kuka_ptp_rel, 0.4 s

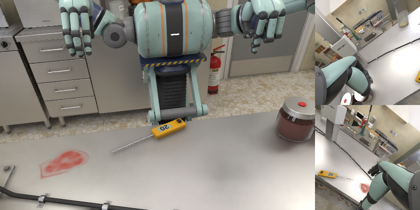R joints 2 129 34 119 -65 69 -133, 416 -270 256, 0 0 -100, 100 0 0, 96, tips 15 -12 123, 21 106 124, 4 106 125, -13 107 122. L joints 116 38 -73 110 -96 102 -110, 487 120 232, 0 0 -100, -100 0 0, 0, tips 29 -51 85, 16 -54 126, 6 -44 78, -10 -40 74. Torso joints 257. Camera 973 -162 433, -82 8 -57, 13 99 -5

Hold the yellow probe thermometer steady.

R: PTP_REL {A1 -1.20, A2 0.29, A3 0.37, A4 0.57, A5 -0.25, A6 -1.71, A7 0.39}
R: SET_thumb({thumb_x 0.0, thumb_y 5.0, thumb_z 1.0})
R: SET_index({index_x 0.0, index_y -5.0, index_z 1.0})
R: SET_middle({middle_x 0.0, middle_y -5.5, middle_z 0.0})
R: SET_ring({ring_x 0.0, ring_y -5.5, ring_z 0.0})
L: PTP_REL {A1 -0.52, A2 -0.15, A3 -0.09, A4 1.44, A5 -0.88, A6 -0.74, A7 1.72}
L: SET_thumb({thumb_x -0.7, thumb_y 0.3, thumb_z -1.2})
L: SET_index({index_x 0.9, index_y 2.9, index_z -1.1})
L: SET_middle({middle_x 0.1, middle_y -0.1, middle_z -1.1})
L: SET_ring({ring_x 0.0, ring_y -0.3, ring_z -4.8})
